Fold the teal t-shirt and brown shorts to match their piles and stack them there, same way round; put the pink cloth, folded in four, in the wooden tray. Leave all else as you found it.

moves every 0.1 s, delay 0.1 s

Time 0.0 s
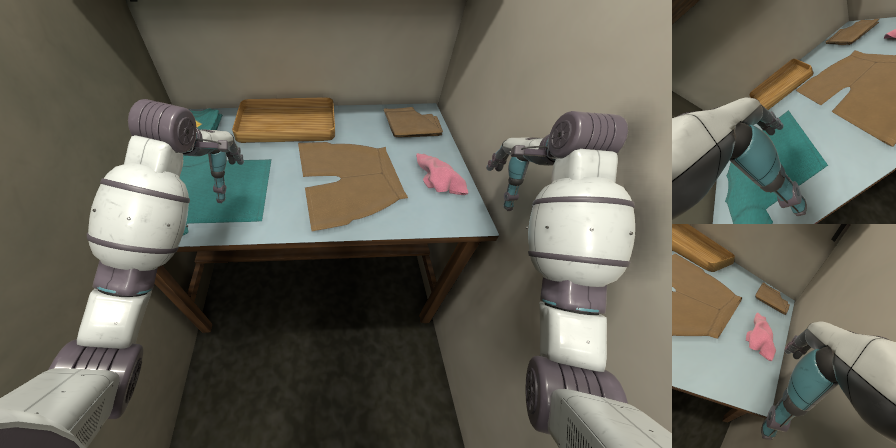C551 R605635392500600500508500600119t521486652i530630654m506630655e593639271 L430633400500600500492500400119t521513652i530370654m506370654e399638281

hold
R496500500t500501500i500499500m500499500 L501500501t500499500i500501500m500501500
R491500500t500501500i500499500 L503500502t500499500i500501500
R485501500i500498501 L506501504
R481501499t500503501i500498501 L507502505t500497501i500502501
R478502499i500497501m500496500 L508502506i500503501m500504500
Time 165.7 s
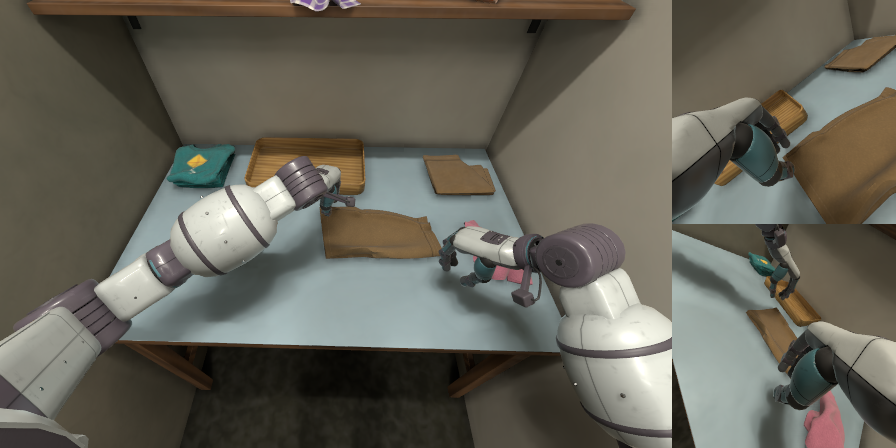C551 R567648336497600505446494584026t521535654i530581655m506581655e616641215 L495653394503599513479514403026t521465653i530419655m506419655e393623298

L507500499500506500500
L509500499500507500500
R500500500 L510500499500508500500t500501500i500499500
L511500499499508500500t500502500i500499500m500499500
L512500499499509500500i500499500e500492508
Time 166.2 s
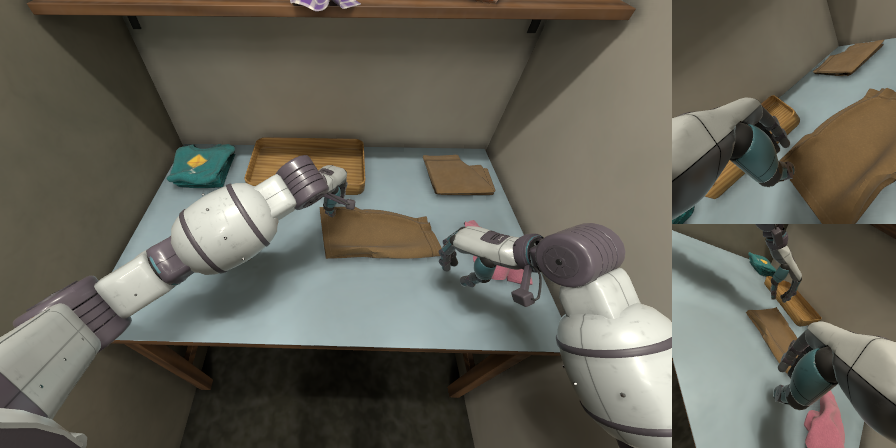C551 R567648336497600505446494584026t521535654i530581655m506581655e616641215 L499653393504599513469514406028t521466653i530418655m506418655e393621299

L514500498499510500500i500499500m500499500
L515500498499511500500t500501500i500499500m500499500
L517501498499512500500i500498500m500499500
L518500498499512500500t500501500m500498500
L519500498499512500500m500499500
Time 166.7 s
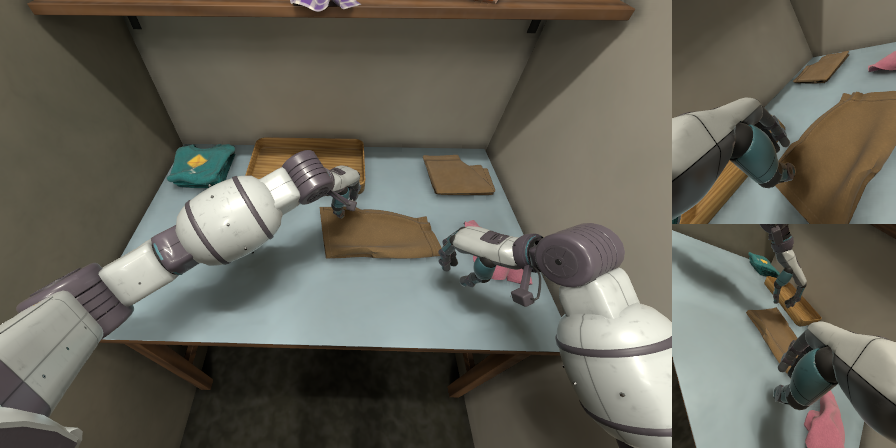C551 R567648336497600505446495584026t521535654i530581655m506581655e616641215 L508654392505599510449512415031t521468653i530416655m506416655e395618305

L519500498499513500500t500502500i500499500m500498500
L520501497499513500500m500499500
L522500498500513500500t500502500i500498500m500498500
L523501497499514500500i500499500m500499500
L523501497499514500500t500502500i500498500m500498500
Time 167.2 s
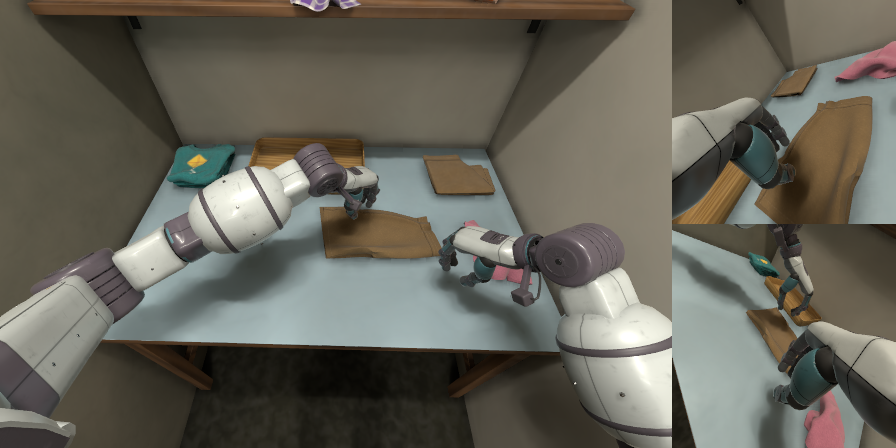C551 R567648336497600505446495584026t521535654i530581655m506581655e616641215 L519654391506599508430510429035t521470653i530414655m506414655e400614311

L523501498499514500500m500499500
L525502497499514500500t501502500i500498500m500498500e514491515
L525501497499514500500m500499500
L528502496499514501500t500502500i500498500m500499500
L531504496499514501500m500499500
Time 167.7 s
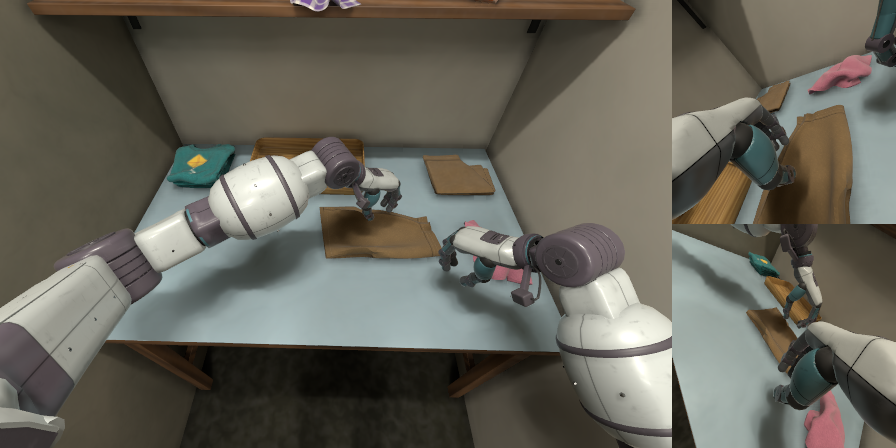C551 R567648336497600505446495584026t521535654i530581655m506581655e616641215 L531655389507600505415508447039t521472653i530412655m505412655e406611317

L532505496499513501500
L532506496499513501500t500501500m500499500
L531507496500513501500t500501500i500499500m500499500
L530508496500513500500
L526509496499512500500t500502500m500499500
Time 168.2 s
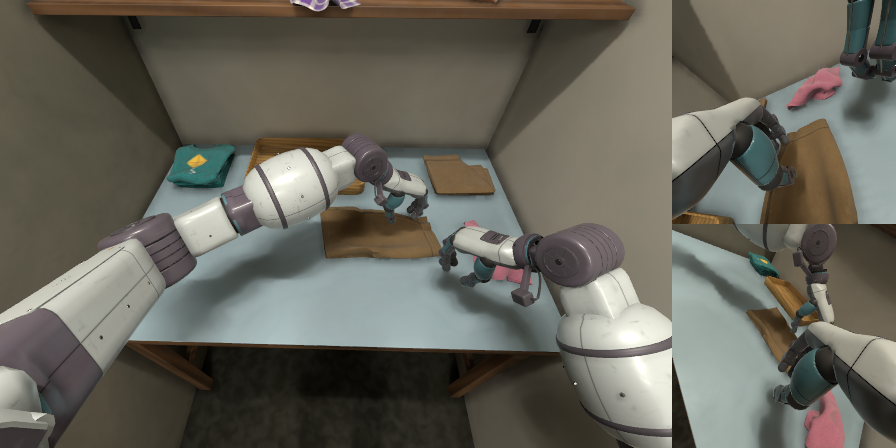C551 R567648336497600505446495584026t521535654i530581655m506581655e616641215 L549658386505600502404505472043t521473653i530410655m505410655e424609325

L523509497499511501500
L518509498500511501500i500499500m500499500
L514510498500510501500
L510512499500506501500
L507513500500503500500
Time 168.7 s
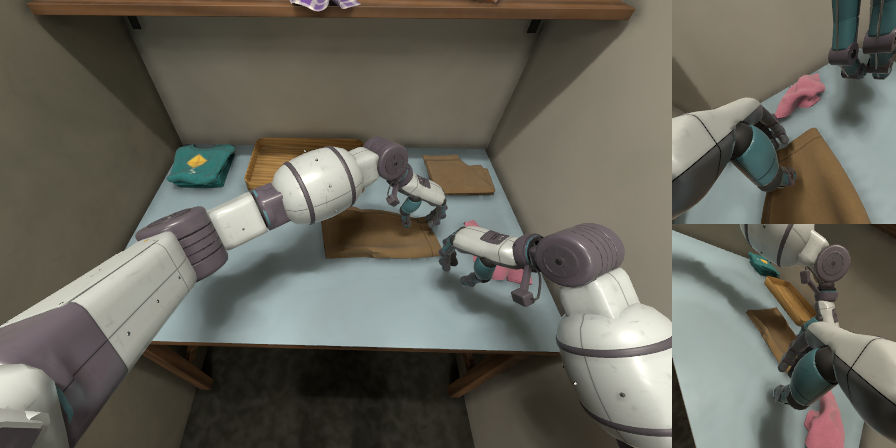C551 R567648336497600505446495584026t521535654i530581655m506581655e616641215 L559663385503600501400503492045t521475653i530409655m505409655e436608327

L505515500
L503515500
L502514500e504502499
L502512500
L501506500
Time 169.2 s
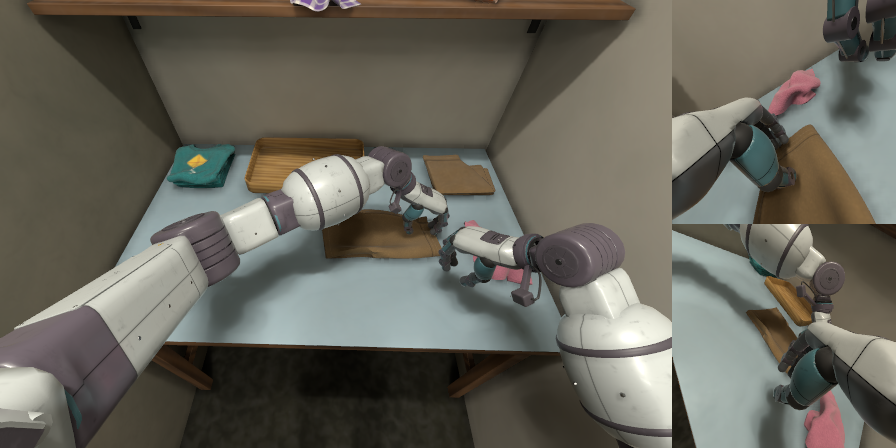C551 R567648336497600505446494584026t521535654i530581655m506581655e616641215 L561671385503600500400503493045t521475653i530409655m505409655e439610326

L500503499
hold
hold
L500502500
L500503500
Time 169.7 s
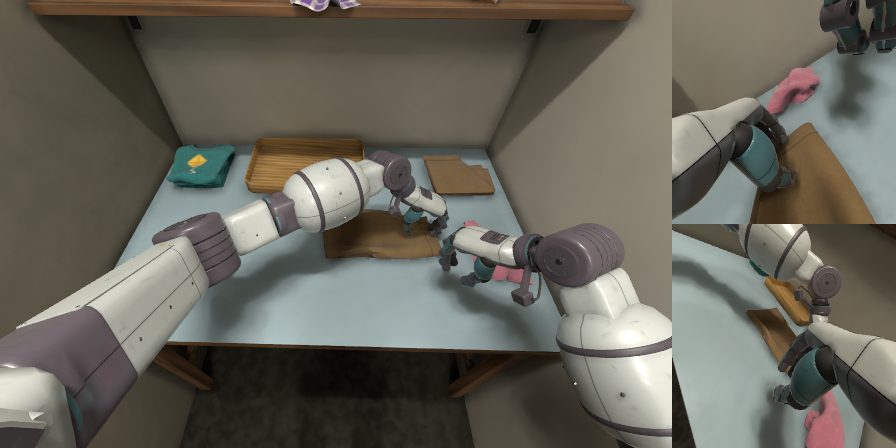C551 R567648336497600505446494584026t521535654i530581655m506581655e616641215 L562672385504600501400504493045t521475653i530409655m505409655e439610326

L500505500
L500505500
L500506500
L500506500
L499506500
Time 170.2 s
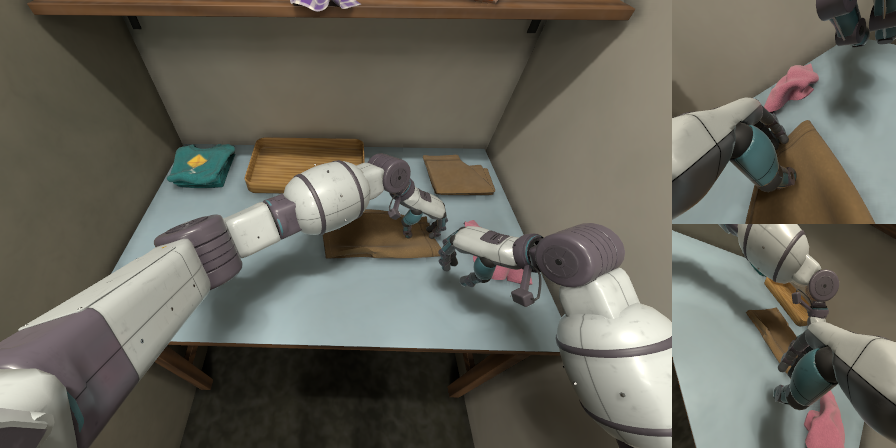C551 R567648336497600505446494584026t521535654i530581655m506581655e616641215 L562675385504600501400504493045t521475653i530409655m505409655e440611325

L499505500
Li499500500
Lm501499500
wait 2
Lt501498500i500502500m500501500
L498504500t501491499i500506499m500503499
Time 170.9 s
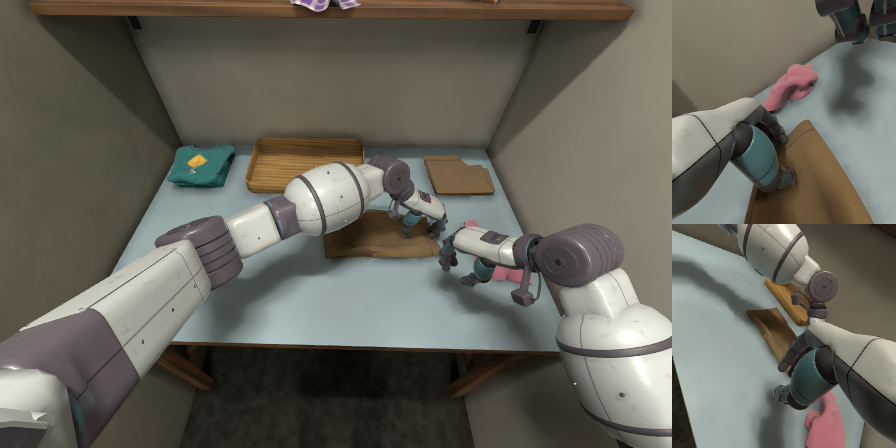C551 R567648336497600505446494584026t521535654i530581655m506581655e616641215 L562675385504600501400504493045t521475653i529409655m506409654e440611325

L497504500t502482497i500511498m500506499
L497504500t502474494i500517496m500509498
L497504500t502477494i500515496m500509498
Lt501484495i500512497m500508498
L497502500t501492498i500507499m500506499
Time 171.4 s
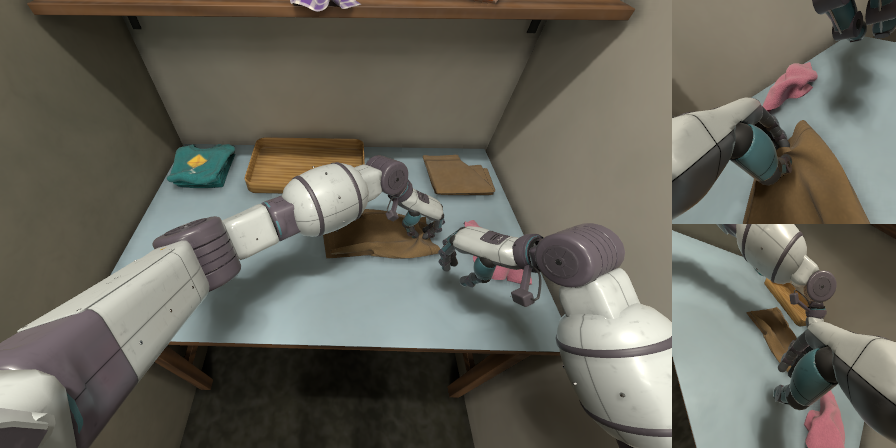C551 R567648336497600505446494584026t521535654i530581655m506581655e616641215 L560676385504600501400504493008t523450648i529426651m506419652e439612324

Lm500505500
L497502499i500505499
L497502499t500496499i500505499m500504500
L497502499t500497500
L497502500t501495499i500506499m500504500
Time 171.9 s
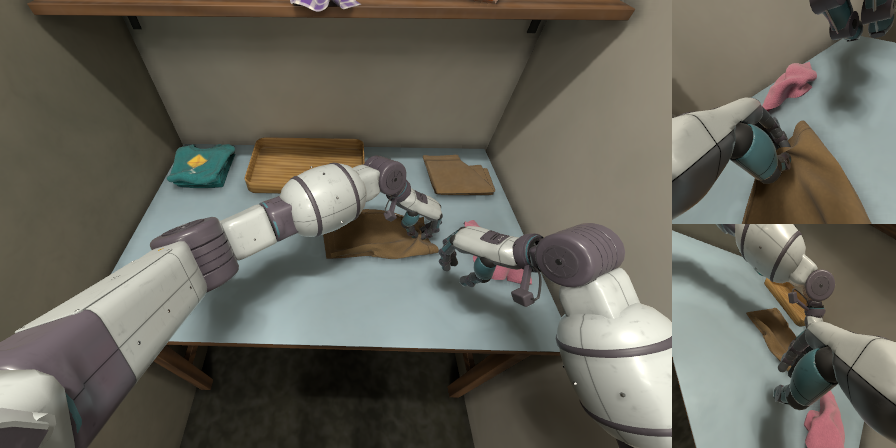C551 R567648336497600505446494584026t521535654i530581655m506581655e616641215 L559676385504600501400504493004t522450649i530427652m506424652e438612324

L497502500
L497502500t501492498i500508498m500504500
L497503499t501490497i500509497m500504499
L497503499t501489496i500510497m500505499
L496502500t502487496i499511497m500505499
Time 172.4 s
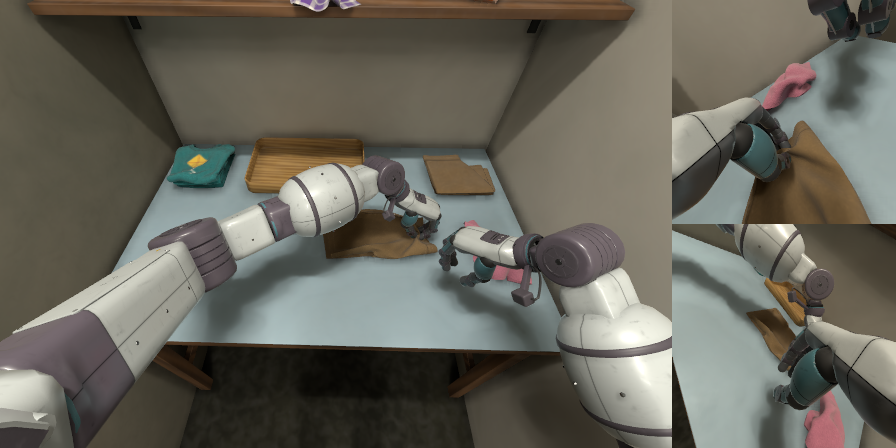C551 R567648336497600505446494584026t521535654i530581655m506581655e616641215 L559676385504600501400504493001t522449649i530428652m506427652e437612324

L496502500t502487495
L496503500t502486495i499512496m500504499
L497503500t502485495i500513496m500505499
L497503500
L496503500t502485494i500514495
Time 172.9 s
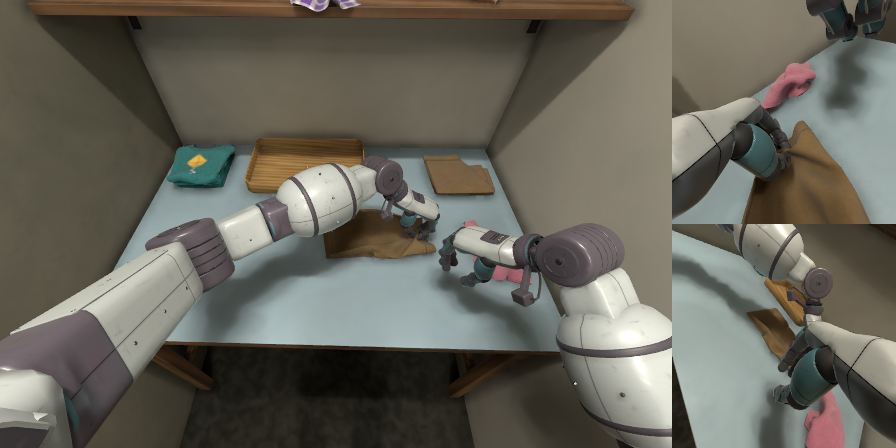C551 R567648336497600505446494584026t521535654i530581655m506581655e616641215 L558676385504600501400504493000t522448650i530429654m506430652e436612324

L496503499t502484494i499515495m501506499
L496503499
Lm500505498
Lt503482493i500516494m500505498
Lm500505498
hold
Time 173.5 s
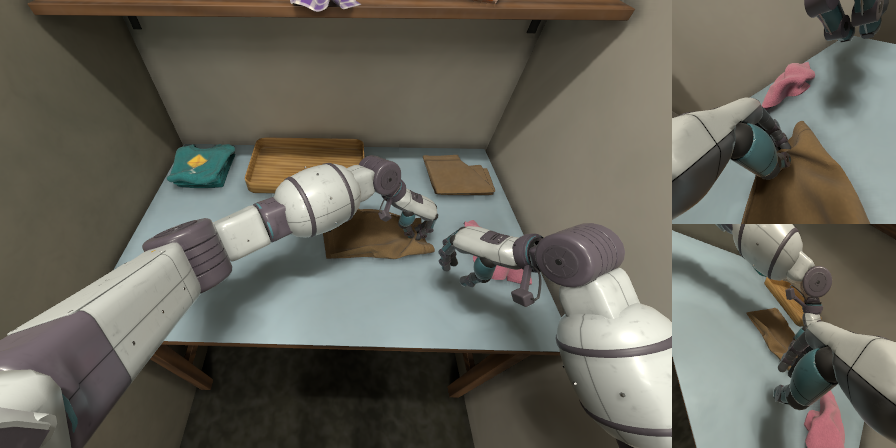C551 R567648336497600505446494584026t521535654i530581655m506581655e616641215 L557676385504600501400504493000t522448651i530429654m506432653e435612324

hold
Lm500505498
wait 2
L499500500
L498497500499500500500i499517494
L497493500500500499500
L496489499500500498500t502481493
L496486499500500497500m501505498
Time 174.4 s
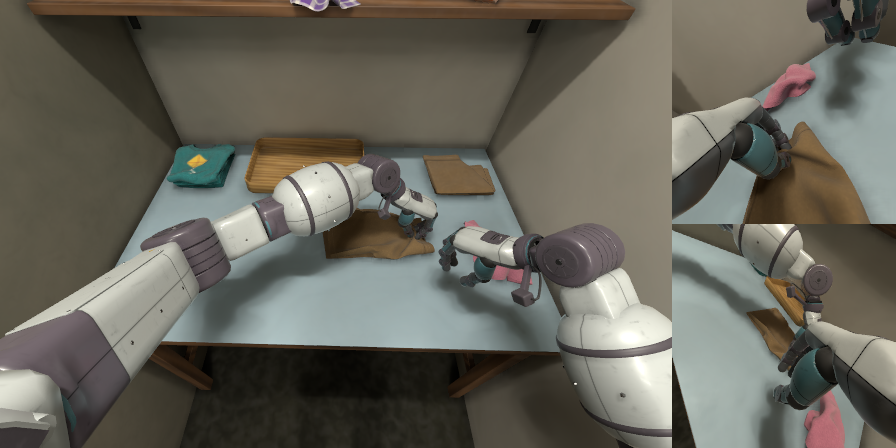C551 R567648336497600505446494584026t521535654i530581655m506581655e616641215 L556674385505600500400505493000t522449651i530430654m506433653e434612324

L495485500
L495485500499500498500t502480492i499517493
L495485499499500497500m500506498
L494486499500500497500
L493486500500500498500i500518493
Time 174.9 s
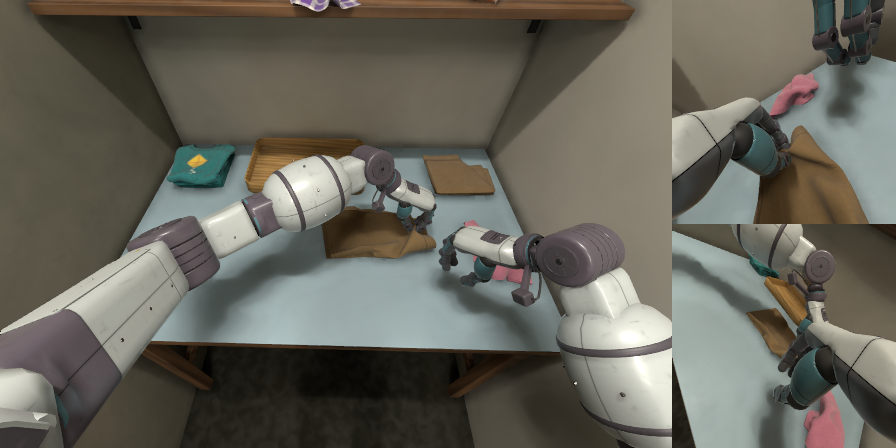C551 R567648336497600505446494584026t521535654i530581655m506581655e616641215 L553665384510599500401510493000t521449651i529429655m506433653e427611324

L493486500500500498500e490495502
L494489499499501498500e490495501
L494492499
L496493500500500499500
L498496500500500499500t502479492
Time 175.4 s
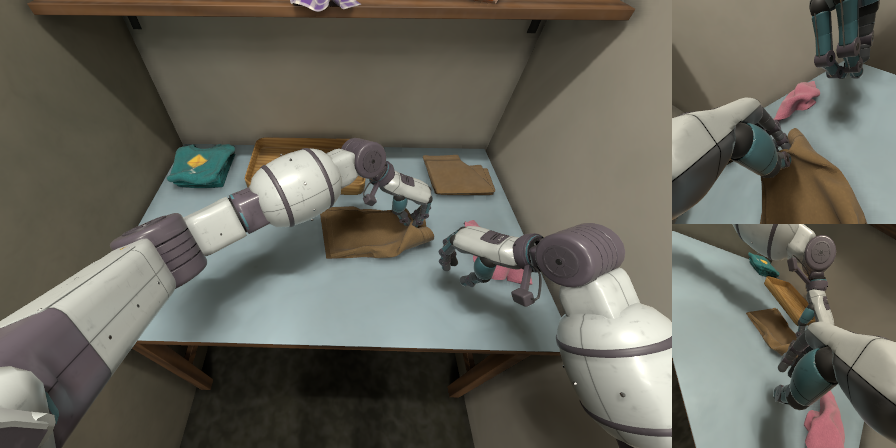C551 R567648336497600505446494584026t521535654i530581655m506581655e616641215 L550659384513599500401513494000t522449652i530430655m506434653e423609324

hold
hold
Li499519493
Lm501506497
L502503500
L503506500500500501500t502478491
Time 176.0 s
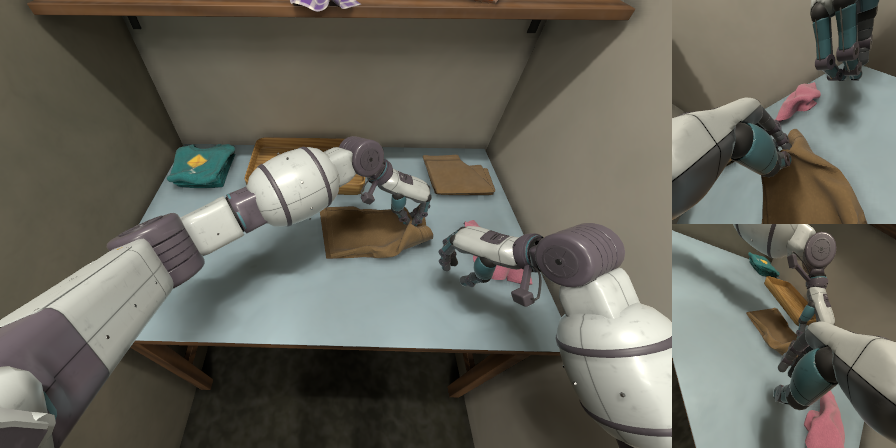C551 R567648336497600505446494584026t521535654i530581655m506581655e616641215 L550659384514599500401514494000t522449652i531430655m506434653e423609324

L505508500m500507497
L506509500500500502500
L506511500
L506512501500500502500i498519492
L506513501500500502500
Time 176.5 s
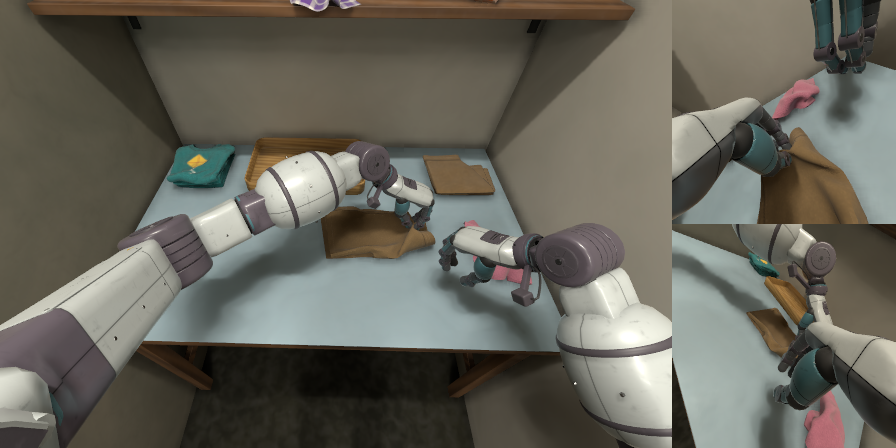C551 R567648336497600505446494584026t521535654i530581655m506581655e616641215 L553664384511599500401511494000t522449652i531430655m506434653e427610324

L507513500501500502500
L507514500501500503500
L506514500500500503500
L506512500500500503500
L505511500500499503500
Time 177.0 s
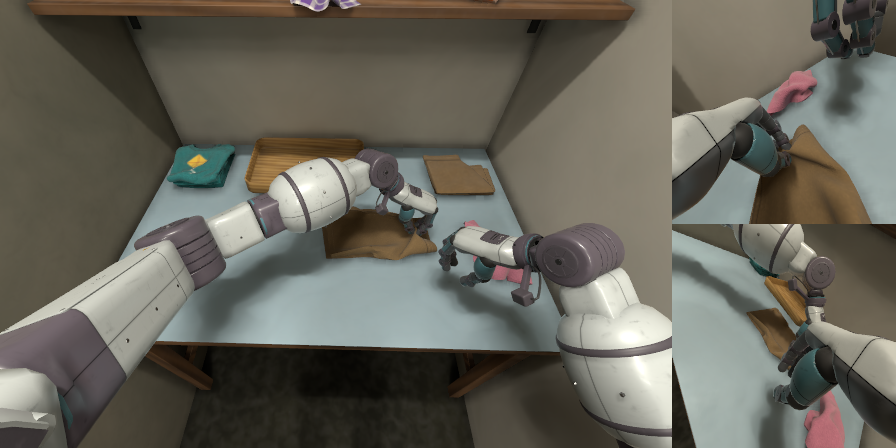C551 R567648336497600505446495584026t521535654i530581655m506581655e616641215 L556671384506600500400506494000t522449652i531430655m506434653e433611324

L503509501
L502507500501500501500t502478491
L503504500t501485494i499513494m500502498
L503502500500500501500t500496499i499507498m500499500
L503502500t499507501i499498499m500493501
